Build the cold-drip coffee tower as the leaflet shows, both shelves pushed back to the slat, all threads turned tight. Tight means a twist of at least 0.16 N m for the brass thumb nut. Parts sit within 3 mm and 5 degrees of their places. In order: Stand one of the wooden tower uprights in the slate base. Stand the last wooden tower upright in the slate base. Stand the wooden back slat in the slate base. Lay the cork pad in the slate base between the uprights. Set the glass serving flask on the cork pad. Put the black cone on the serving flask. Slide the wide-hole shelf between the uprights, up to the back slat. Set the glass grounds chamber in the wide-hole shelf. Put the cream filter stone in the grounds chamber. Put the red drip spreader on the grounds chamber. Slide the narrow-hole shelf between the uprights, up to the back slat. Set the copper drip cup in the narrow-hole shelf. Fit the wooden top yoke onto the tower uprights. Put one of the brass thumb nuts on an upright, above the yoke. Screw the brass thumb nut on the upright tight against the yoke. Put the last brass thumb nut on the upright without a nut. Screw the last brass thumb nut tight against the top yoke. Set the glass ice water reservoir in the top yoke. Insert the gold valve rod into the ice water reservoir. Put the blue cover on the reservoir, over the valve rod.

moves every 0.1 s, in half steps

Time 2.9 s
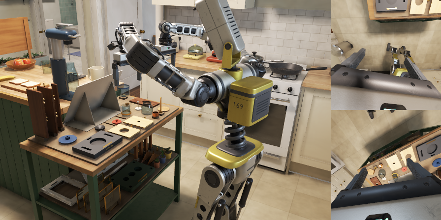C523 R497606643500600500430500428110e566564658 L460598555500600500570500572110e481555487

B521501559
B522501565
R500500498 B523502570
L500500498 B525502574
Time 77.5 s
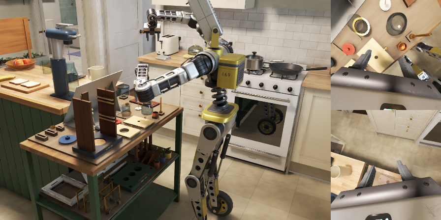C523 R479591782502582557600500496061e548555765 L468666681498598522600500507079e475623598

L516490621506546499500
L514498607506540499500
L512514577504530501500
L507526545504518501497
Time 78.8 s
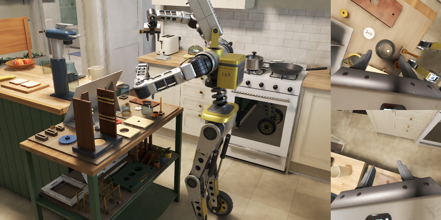C523 R479591782502582557600500496061e548555765 L471671706507597525596500474076e471627621

L501530506
L503540508
L503542510500498500500
L503538510
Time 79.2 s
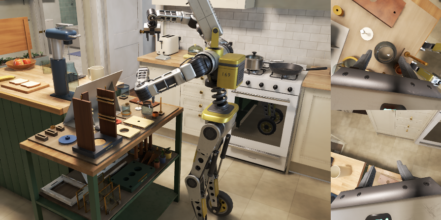C523 R479591782502582557600500496061e548555765 L471679708507597525597500474076e473630623

L501526506
L501514504
hold
L500502500
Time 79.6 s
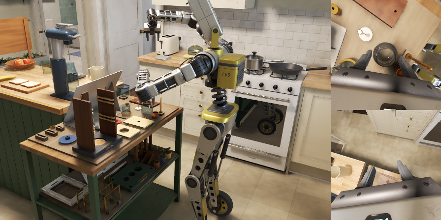C523 R479591782502582557600500496061e548555765 L471682709507597525597500474076e473632623

hold
hold
L500500500500500500460
L500500500500500500460
L500500500500500500460
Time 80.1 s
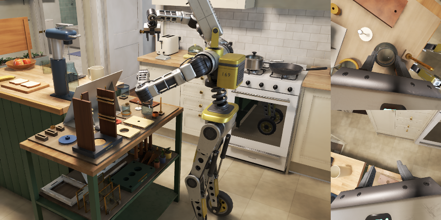C523 R479591782502582557600500496061e548555765 L471682709506597525597500474051e473632623

L500500500500500500460
L500500500500500500490
L500500500500500500490
L500500500500500500490
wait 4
L500492500
L499484496
L497468482500496500500
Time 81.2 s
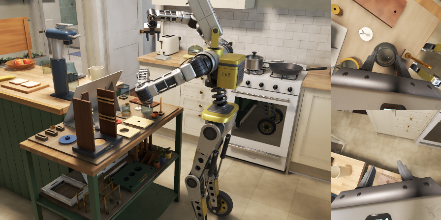C523 R479592782502582557600500496061e548556765 L471680708506597525597500475051e473632623

L495454464500492500500
L490442437500486500500
L487438411500480500500
L486438395500476498500
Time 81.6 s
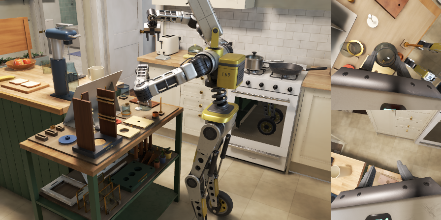C523 R479592782502582557600500496061e548556765 L469667693503597526599501486051e473627611

L485438389500476498500
L485438387500476500500
L485436385500474500500
L487436385500474498500
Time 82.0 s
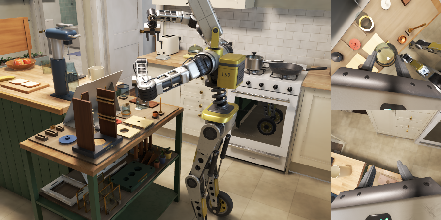C523 R479591782502582557600500496061e548556765 L466654669498596526600501505051e479617588

L485438385500474498500
L485438385500476500500
L483438385500476500500
L481444388500474500500
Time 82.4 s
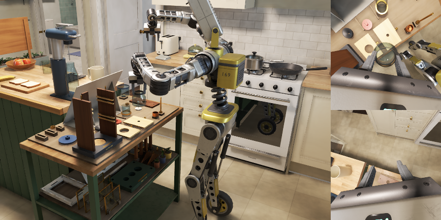C523 R479591782502582557600500496061e548556765 L463641645494596526597500523051e493603568

L477456388500470498500
L471482389500466500500
L461510391498464500500e576456466
L454538394498460500500
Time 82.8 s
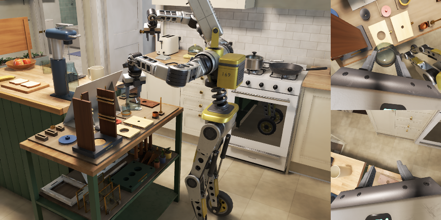C523 R479591782502582557600500496061e548556765 L456639621488596523589500546051e512591558

L448554397500456500500
L448562395500456500500
L446562395498456500500
L446562399498456500500
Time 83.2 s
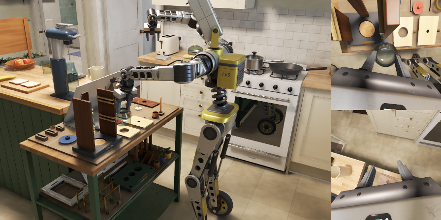C523 R479591782502582557600500496061e548556765 L446651602482597519572500569051e518586556

L446560409498458500500
L442550434500466500500
L434540465500476500500
L430530503498486500500
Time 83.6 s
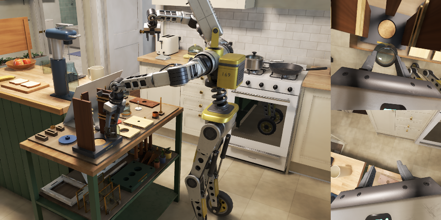C523 R479591782502582557600500496061e548556765 L432662587478597513551500586051e512590557

L426520531
L424516544
L428516545
L441520537
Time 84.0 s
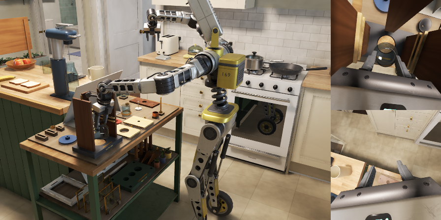C523 R479591782502582557600500496061e548556765 L418666594478597513550500586051e498602564

L458524529
L476524516
L491520507
L498514502
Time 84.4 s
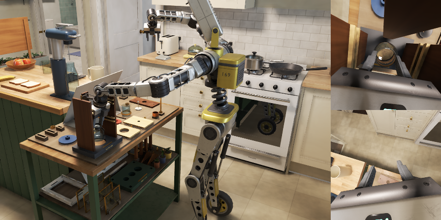C523 R479591782502582557600500496061e548556765 L412671598478597513550500586051e493607569

hold
L500502500
hold
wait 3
L502502500
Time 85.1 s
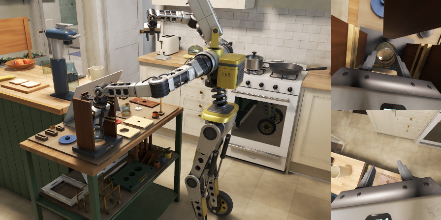C523 R479591782502582557600500496061e548556765 L412672598478597513550500586051e492607569

L502506500
L502510500
L502510500
L502510500
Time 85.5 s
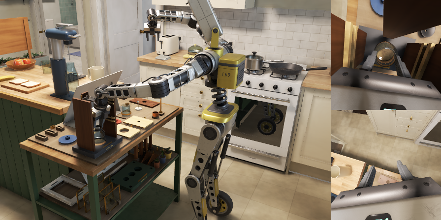C523 R479591782502582557600500496061e548556765 L413674598478597513550500586051e492607569

L500510500
L500512500
L500512500
L500510500
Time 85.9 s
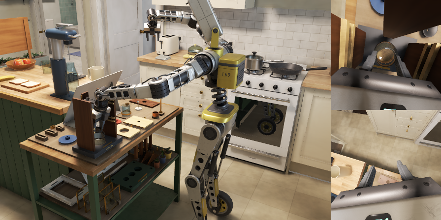C523 R479591782502582557600500496061e548556765 L413676598478597513550500586051e492608569

hold
hold
hold
L500504500500500500517
hold
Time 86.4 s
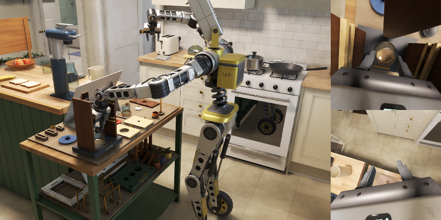C523 R479591782502582557600500496061e548556765 L413676598478597513550500586059e492608570

hold
hold
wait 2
L500492500
L500482500
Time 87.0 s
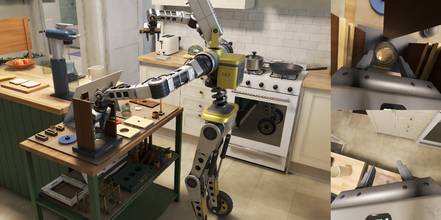C523 R479591782502582557600500496061e548556765 L413677598478597513550500586068e492608570

L502466500
L508454497
L522450487
L543454475
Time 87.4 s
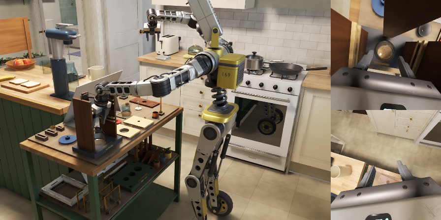C523 R479592782502582557600500496061e548556765 L415668597477597513550500586068e495605567

L569464461
L589472458502496500500
L592476480502490500500e579440462
L583476514502482500500e561456477
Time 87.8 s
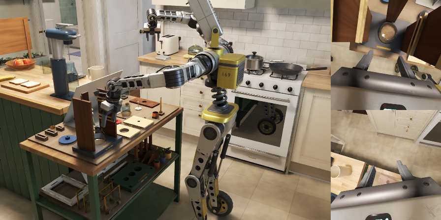C523 R479591782502582557600500496061e548555765 L432661590477596512547500588068e510592558

L567474559500472500500e535476489
L558472590500464498500
L551468610500460498500
L545470613500458498503
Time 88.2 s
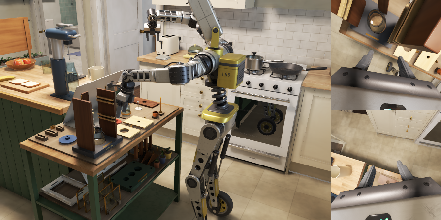C523 R479592782502582557600500496061e548555765 L445655607475597506525500597068e513589557

L532480606502460500500
L511492598502462500500
L476512582502468500500
L444534569500476500500
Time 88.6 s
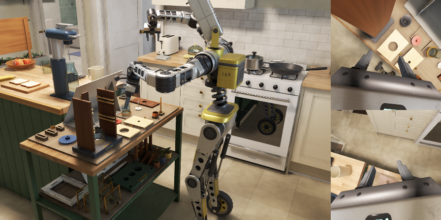C523 R479591782502582557600500496061e548555765 L448652625474596500500500600071e497601565

L418552557500480500500
L403562551500482500504e433562579
L396564546500484500500e442550582
L395564544500486502505
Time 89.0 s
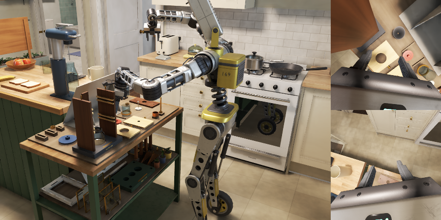C523 R479591782502582557600500496061e548555765 L430663637475597496485500599075e482615582

L405566541500486502500
L416566535500488502500
L439560523500492502500
L462552514500496502500
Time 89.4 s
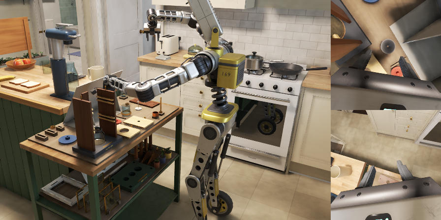C523 R479592782502582557600500496061e548555765 L410679646476597493475500597078e475623599

L482538505
L494526499
L498512498500500502500
L500504498
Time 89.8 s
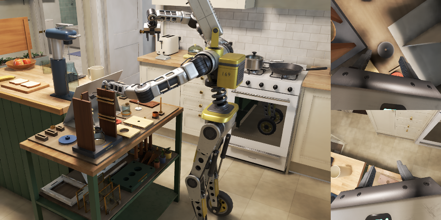C523 R479591782502582557600500496061e548555765 L408684647475597493474500597078e475625602

hold
hold
hold
L498506500
L496514499
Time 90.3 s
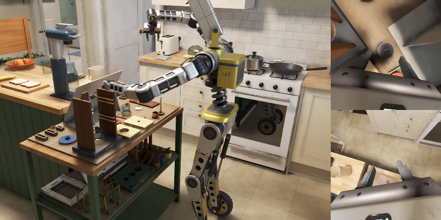C523 R479591782502582557600500496061e548555765 L408685647475596493474500597078e475625602

L491528497
L490540498
L490542498
L490538498
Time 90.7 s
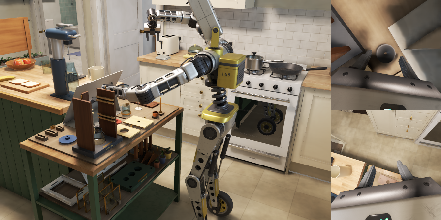C523 R479591782502582557600500496061e548555765 L406692646475597493475500597078e475628604

L492526499
L496514501
hold
L500502500
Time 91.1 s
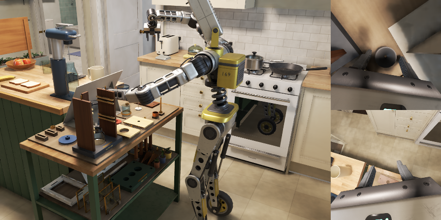C523 R479591782502582557600500496061e548555765 L405696646475596493475500597078e475629606

hold
hold
L500500500500500500460
L500500500500500500460
L500500500500500500460
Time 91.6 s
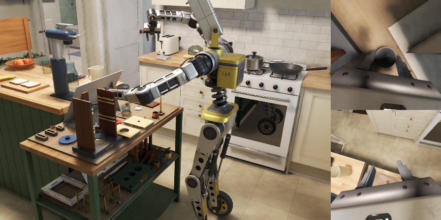C523 R479591782502582557600500496061e548555765 L405696646475596493475500597057e475629606

L500500500500500500490
L500500500500500500490
L500500500500500500490
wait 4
L500492500
L504482499
L514462498500504500500
L527444494500508500500e503474455
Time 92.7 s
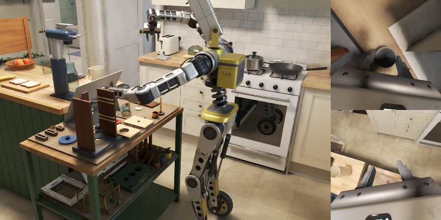C523 R479592782502582557600500496061e548555765 L406692646474596494476500597057e475628604

L547424491500514500500e511464436
L565412488500520498500e518462429
L579404486500524498500e525454423
L585402485500526498500e527450427
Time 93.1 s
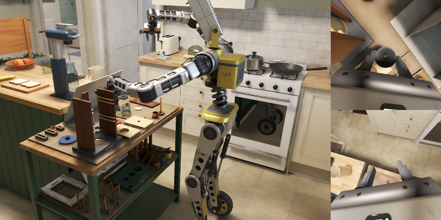C523 R479591782502582557600500496061e548555765 L419674644473596497489500599057e479620589

L584400483500526498500e531454435
L584400483500526498500e532456443
L587402485500526498500
L587402485500526498500
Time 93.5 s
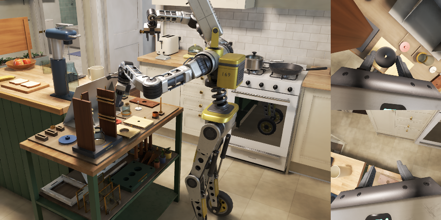C523 R479592782502582557600500496061e548555765 L437653641473596502508500600057e486610576

L585400485500526498500
L580404482500526498500
L566426470500524498500
L546452455500522498500
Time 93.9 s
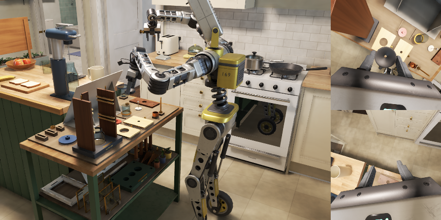C523 R479591783502582557600500496061e548555765 L453634636474596507526500597057e493601568

L512490433500518498500
L483524416500516498500
L465548402500514500500
L458556395500512500500
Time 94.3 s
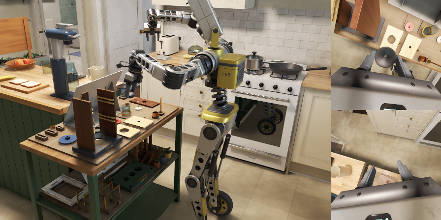C523 R479591782502582557600500496061e548555765 L452637619476597510538500593057e510592558

L456560393500510500500e552474482
L456560393500512502500e537488488
L454558396500512502500e518494495
L451556404500510500500
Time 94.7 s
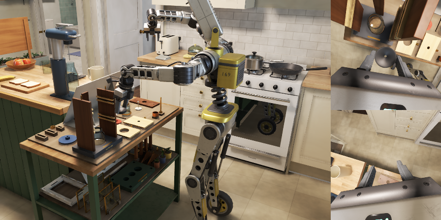C523 R479591782502582557600500496061e548555765 L444648600477597512545499589057e518588556

L447550431498508500500
L440540465498508502500
L434528502
L427520527
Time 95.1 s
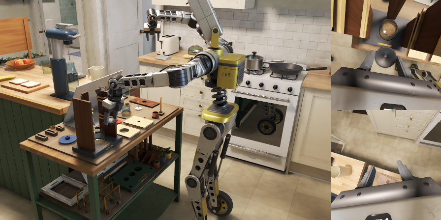C523 R479591782502582557600500496061e548555765 L430659588477596513550500587057e510593558

L423516542
L428516545
L441520537
L457524527
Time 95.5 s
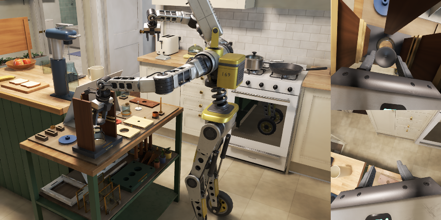C523 R479591782502582557600500496061e548555765 L416663596478597513550500587057e496602566

L476524516
L489522508500500500500
L498516500
L500508500
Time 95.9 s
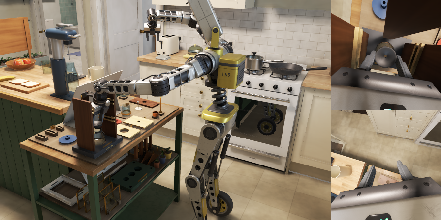C523 R479591782502582557600500496061e548555765 L412667598478597513550500587057e493605569

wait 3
L500500500
hold
hold
L500502500
L500506502
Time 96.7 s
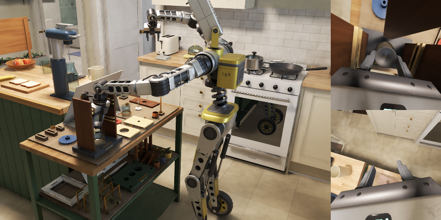C523 R479591782502582557600500496061e548555765 L412668598478597513550500587057e493605569

L500510502
L500512502
L500512500
L500512500
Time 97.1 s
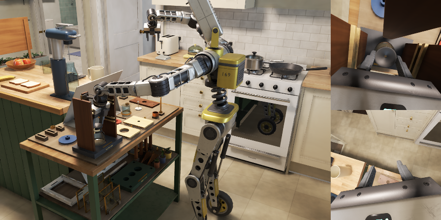C523 R479591782502582557600500496061e548555765 L412670598478597513550500587057e493606569

L500512500
L500512500
L500510500
L500506500
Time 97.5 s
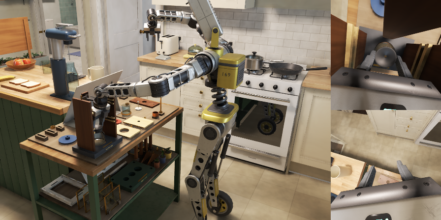C523 R479591782502582557600500496061e548555765 L412673598478597513550500587057e492607569

hold
hold
L500502500500500500516
hold
hold
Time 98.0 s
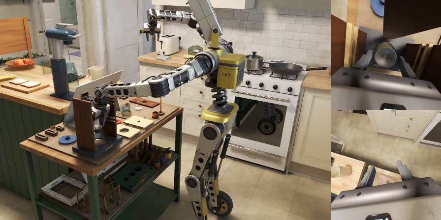C523 R479591782502582557600500496061e548555765 L412673598478597513550500587073e492607569

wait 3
L500492500
L500482500
L502468498
L509458495
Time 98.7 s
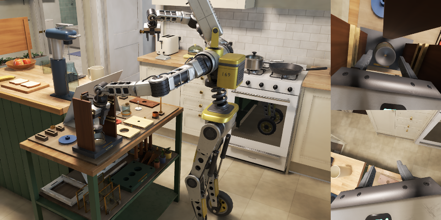C523 R479591782502582557600500496061e548555765 L412670598478597513550500587073e493606569

L526456484
L548458472
L573468461
L591478458500496498500
